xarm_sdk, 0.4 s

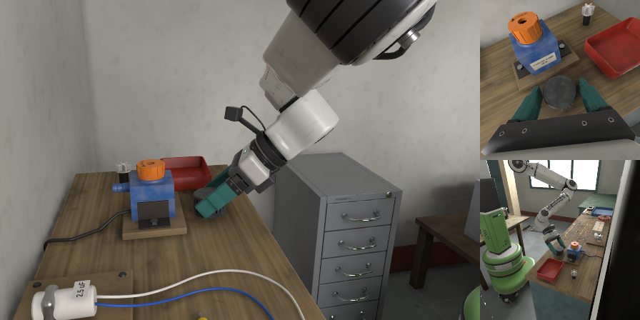R 680 -150 806, 69 -25 -68, -34 -94 0, 72. Camera 789 489 1100, -23 -92 -32, -97 24 2
arm.set_servo_cartesian([680.3, -149.8, 806.1, 179.9, -47.3, -19.8])
arm.set_gripper_position(653)

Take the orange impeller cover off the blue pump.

arm.set_servo_cartesian([680.7, -149.7, 842.9, 179.7, -46.9, -19.7])
